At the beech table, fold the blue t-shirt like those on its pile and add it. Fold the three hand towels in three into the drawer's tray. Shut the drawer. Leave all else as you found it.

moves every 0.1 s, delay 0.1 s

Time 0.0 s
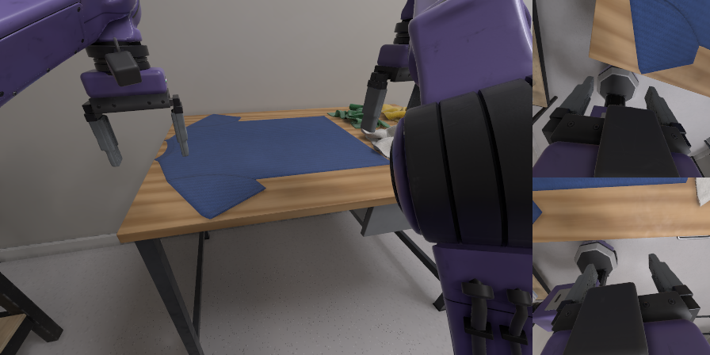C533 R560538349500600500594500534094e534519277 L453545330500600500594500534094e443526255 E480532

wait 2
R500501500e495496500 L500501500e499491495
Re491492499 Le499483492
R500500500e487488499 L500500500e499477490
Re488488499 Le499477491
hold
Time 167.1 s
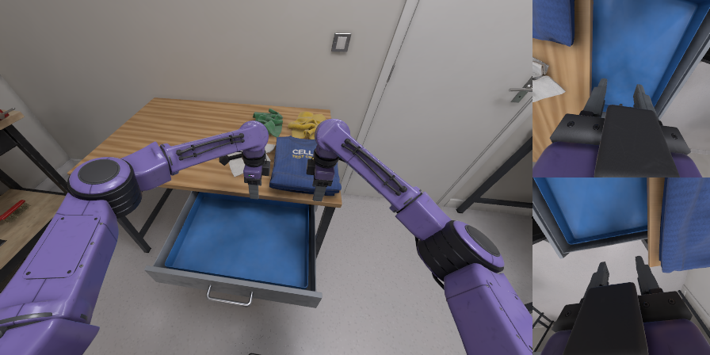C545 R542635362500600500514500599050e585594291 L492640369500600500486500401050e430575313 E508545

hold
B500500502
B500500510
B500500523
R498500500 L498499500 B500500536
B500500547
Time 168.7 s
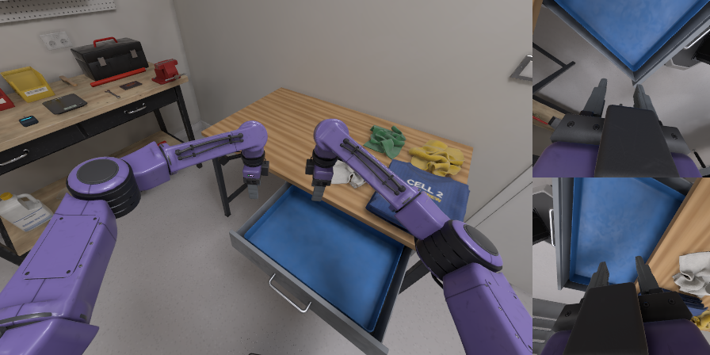C545 R541635362500600500514500599050e587594289 L492640369500600500487500401050e433575315 E508545

R501500499 B499500565
B500500556
L502499499 B500500547
R502500500 L502500500 B500500535
B500500523
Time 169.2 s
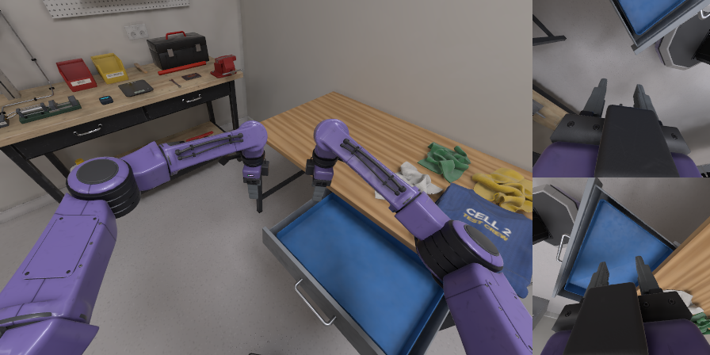C545 R542635362501600500514500599050e586594290 L492639369500600500487500401050e431575314 E508545

L502500500 B501500510
R503500499 L503500500 B505500502
L502500500500501500500 B515500499
B529500499
B541500499
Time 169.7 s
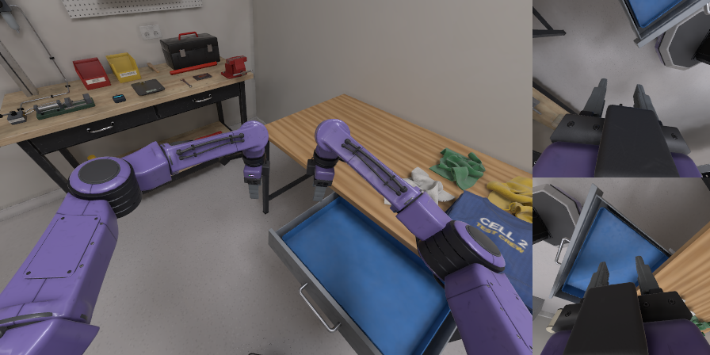C545 R542634362500600500514500599050e585594293 L492639369500600500487500401050e430575315 E508545

B551500499
B559500499
B564500499
B567500499
B567500499
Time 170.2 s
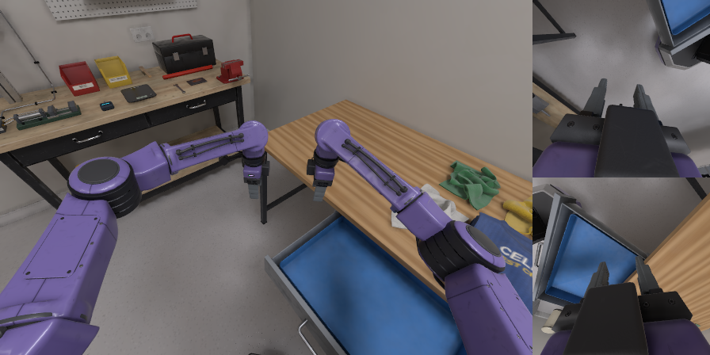C545 R542635362500600500514500599050e586594292 L492639369500600500486500401050e430575313 E508545

B564500499
B558500500
B550500500
B540500500
L500498497 B528500500
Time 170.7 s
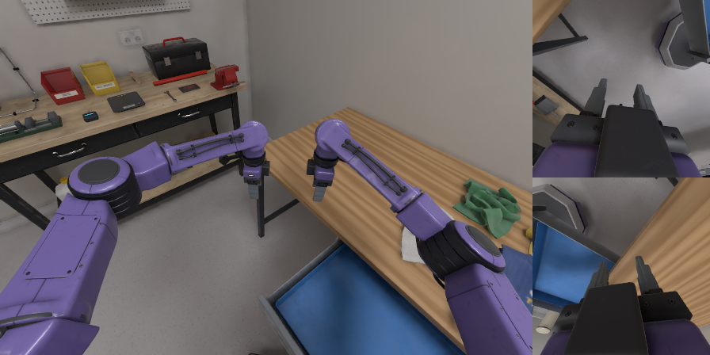C545 R542635361500600500514500599050e585594288 L492640368500600499486499401050e430575310 E508545

B515500500
B505500497
B500500489
B499500477
L502500500 B499500465
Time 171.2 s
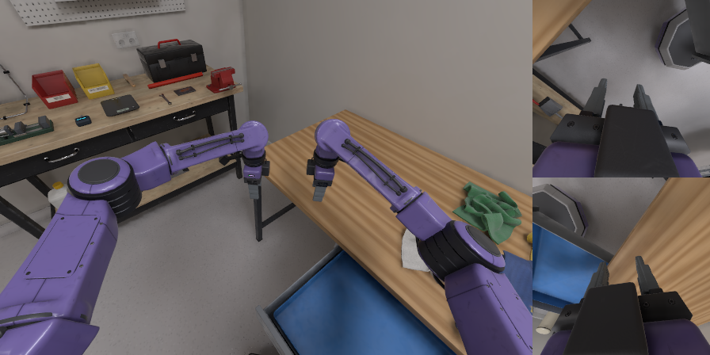C545 R542634362501600500514500599050e585594293 L493639369501600500486500401050e430575313 E508545

R503501501 B500500453
B500500443
L502499499 B500500434
B500500427
R501499499 B500500421
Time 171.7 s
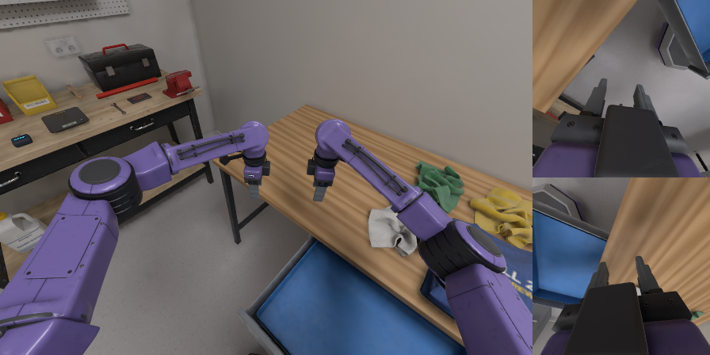C545 R543635362500600500514500599050e584594293 L493640369500600500486500401050e428575311 E508545

L501500500 B500500417
B500500415
R501500499 L501500500 B500500415
B500500417
B500500420
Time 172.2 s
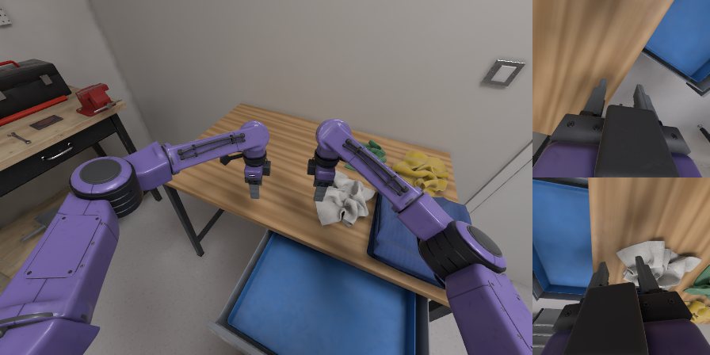C545 R543635362500600500514500599050e583594294 L493640369500600500486500401050e428575311 E508545

B500500426
R499500500 B500500433
B500500442
B500500452
R498499500 L498500500 B500500463
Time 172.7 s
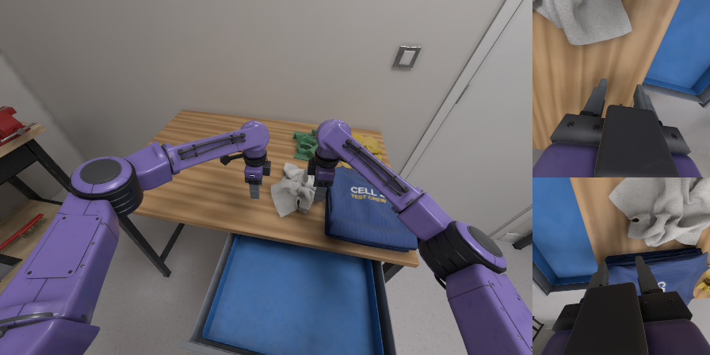C545 R543635362500600500514500599050e584594293 L493640369500600500486500401050e429575312 E508545

B500500475
L497500500 B500500487
R497500500 L497500500
hold
hold
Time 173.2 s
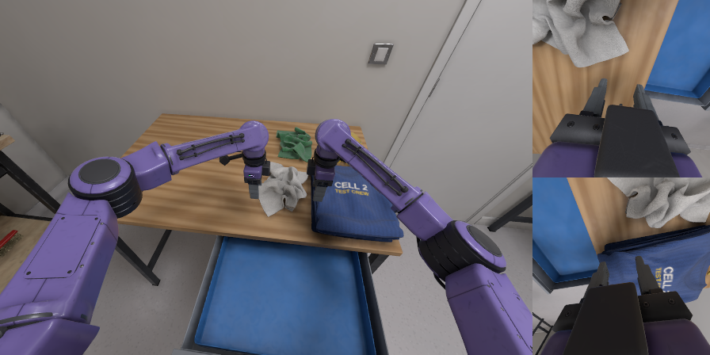C545 R542635362500600500514500599050e586594291 L492640369500600500486500401050e430575313 E508545

hold
R501500500
hold
hold
hold
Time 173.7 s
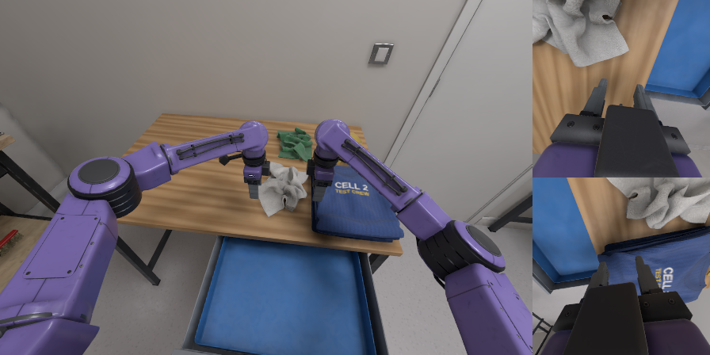C545 R542635362500600500514500599050e585594291 L492640369500600500486500401050e430575313 E508545

E497503
E484514
E469527
E464531
hold
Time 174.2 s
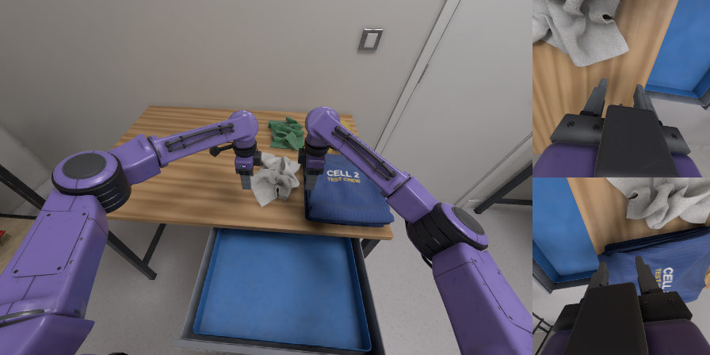C549 R533633365500600500507500600050e581592297 L483638368500600500493500400050e425573309 E504548

hold
hold
hold
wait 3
L503504501500498500500
L507510503501495500500
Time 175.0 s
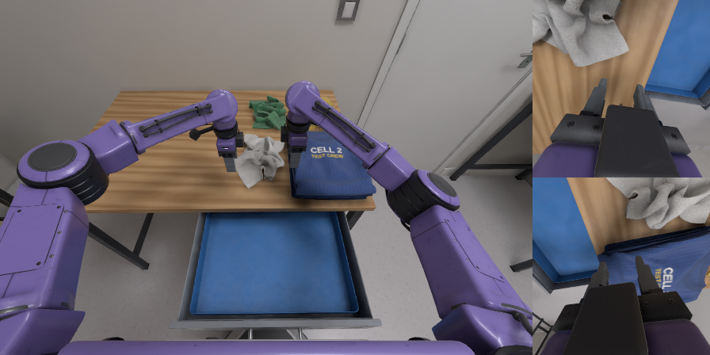C552 R523632367500600500500500600050e576591304 L473637368500600500500500400050e419572304 E500552

L512516505501491501500
L515521507502488501500
L518525508502485501500
L520529509502483501500
L521530509503481501500
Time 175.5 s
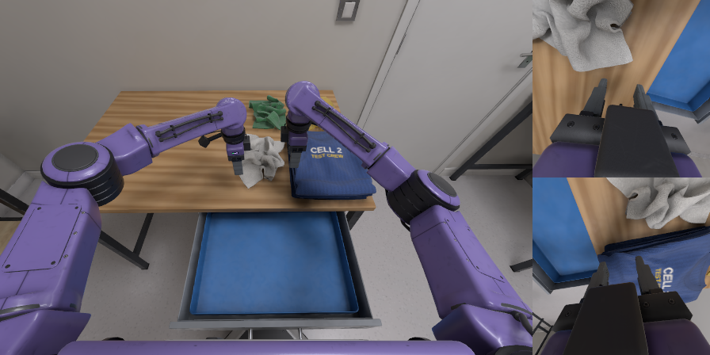C552 R523632367500600500500500600050e576591304 L478644370499600501514501401050e425574305 E500552

L521530509503479501500
L519529509503479501500e528517501
L517527508503479501500e527517500
L514526506503479501500e524516499
L511523505504479501500e521513500
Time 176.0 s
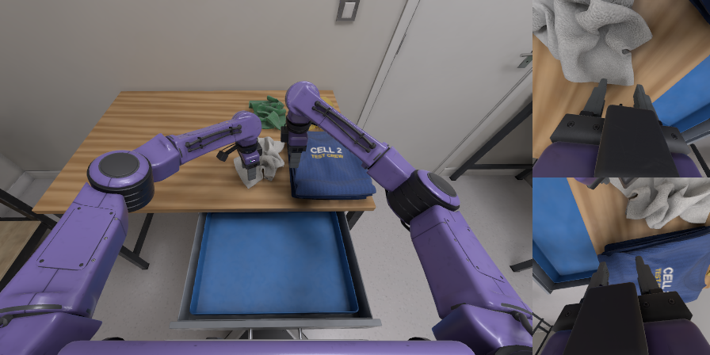C552 R523632367500600500500500600050e576591304 L486656373497600504541505409050e437581307 E500552

L507521503503480501500
L504519502503483501500
L502517501502489500500
L501515501
L500514500
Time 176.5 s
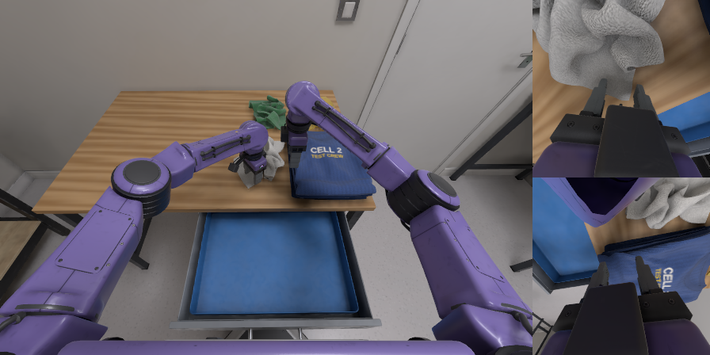C552 R523632367500600500500500600050e576591304 L489664375495600507561509421050e444585306 E500552

L501512500
L500509500
L500507500
L500505500
L500504500
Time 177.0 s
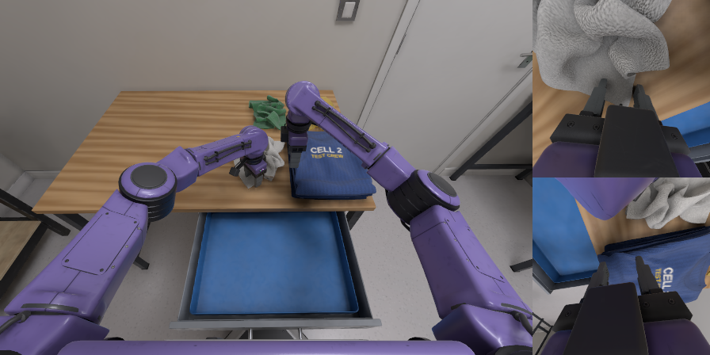C552 R523632367500600500500500600050e576591304 L489668375495600507562509422050e445587306 E500552

hold
hold
hold
L499504501501500501494
L498504502502500502490
L497504504
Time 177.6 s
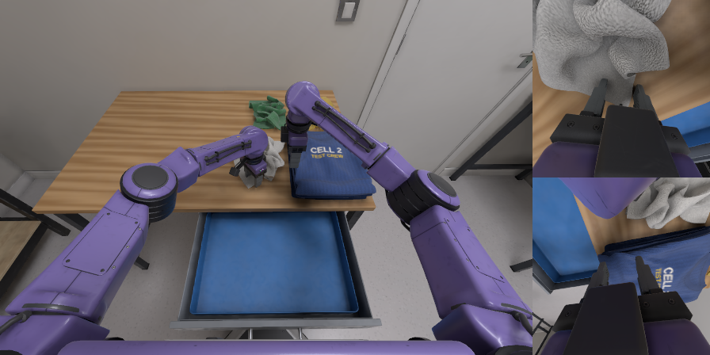C552 R523632368500600500500500600050e576591304 L489668375495600507562508422043e446588306 E500552

L496504505503500502492
L495504506503500502500
L495504506503500503494
L494504507503500503500
L495504506503500503493
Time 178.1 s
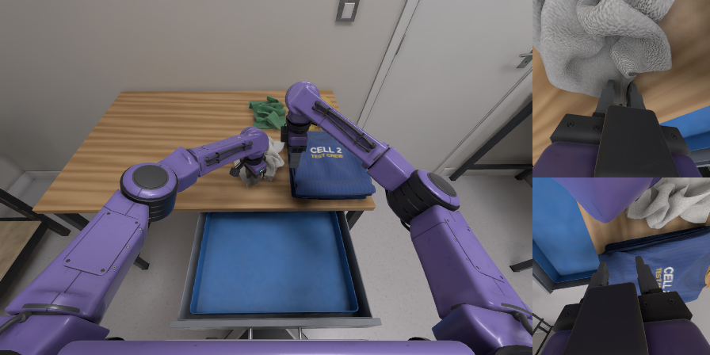C552 R523632368500600500500500600050e576591304 L488668376493599509561512422027e446588306 E500552

L494504507
L496504506502499501494
L495504507
L496503506501500500494
L496503506
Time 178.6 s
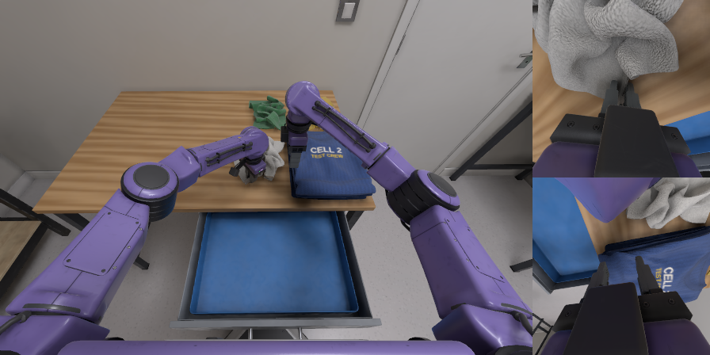C552 R523632368500600500500500600050e576591304 L487668377491599512561515423016e446587306 E500552

L497503504500500500494
L497503503
L498505502500500500500
hold
hold
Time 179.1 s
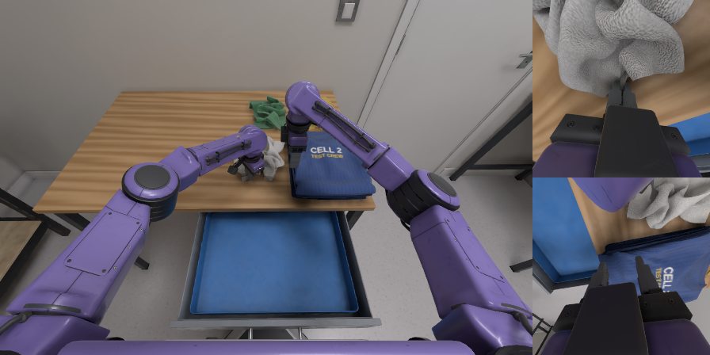C552 R523632368500600500500500600050e576591304 L486668379491599512562516423006e447587306 E500552

hold
L500506501500500500490
hold
L502506500499500500500
hold
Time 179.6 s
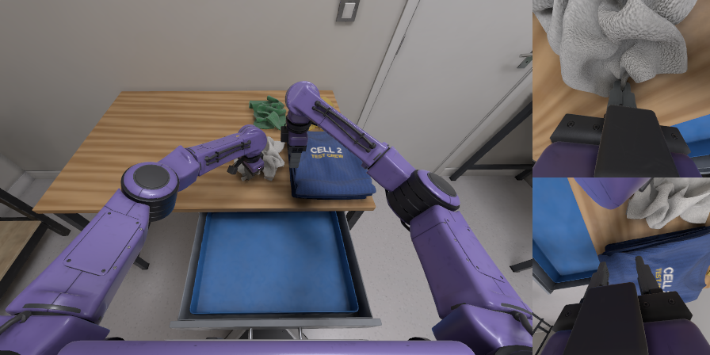C552 R524632368500600500500500600050e576591304 L485668379490599513561516423005e447587306 E500552

hold
L501504499
hold
hold
hold
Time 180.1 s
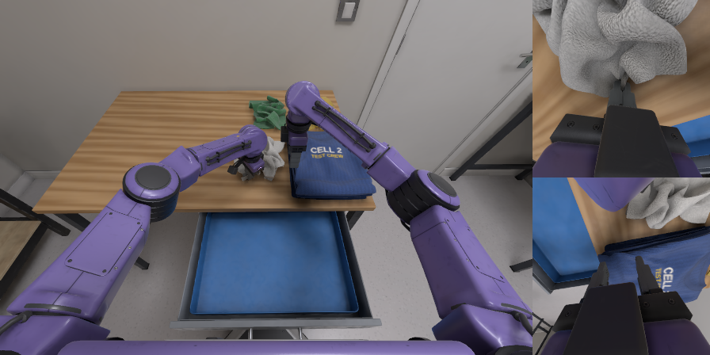C552 R524632368500600500500500600050e576591304 L485668379490599513561516423005e447587306 E500552

L500501499499501500500
L500497498499502499500
L498492497498504499500
L496487497498505499500
L493482497498506499500
L491479496497507498500e480490502
